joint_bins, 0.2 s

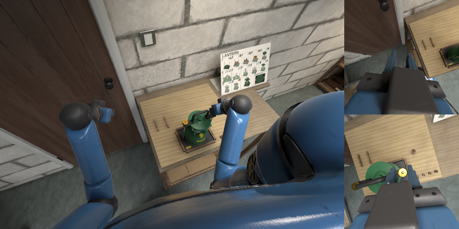R joints 34 -2 133 14 -101 -20, 436 -393 261, 52 -7 -85, -14 -99 0, 33. L joints -15 15 133 0 -110 -17, 532 95 369, 60 -16 -79, -47 -87 -18, 29. Torso joints 791. Base. Camera 96 -26 885, 52 -20 -83, -36 -93 0

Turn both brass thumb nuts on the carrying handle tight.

128 131 131 128 122 130 91 128 128 128 128 128 128 79 128 128 128 128
